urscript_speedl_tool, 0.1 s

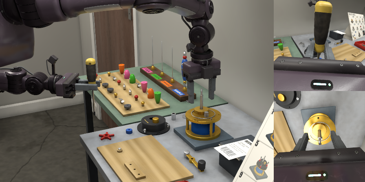R 185 554 1349, 0 100 0, 93 0 37, 62. L -159 531 1429, 98 0 -20, -20 0 -98, 23. Base. Camera 693, -1 36 93, 100 4 0

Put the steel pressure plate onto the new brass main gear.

speedl(in_tool([-0.002, -0.001, -0.154, 0.00, 0.00, 0.00]), a=5) # right
rq_move(112) # right
speedl(in_tool([0.000, 0.000, 0.000, 0.00, 0.00, 0.00]), a=5) # left
rq_move(255) # left
set_base([0.000, 0.000, 0.00])
